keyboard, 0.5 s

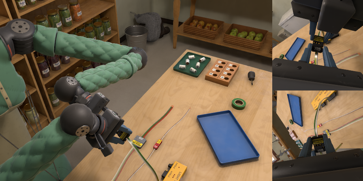R -72 652 553, 52 77 37, -63 64 -45, 32. L -99 648 588, 77 47 -43, -64 64 -44, 32. Camera 874, -3 64 77, 100 5 0

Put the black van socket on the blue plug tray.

R> a1 w1 i1 e2 j1 x32 L> a1 s1 k1 q2 l1 x32
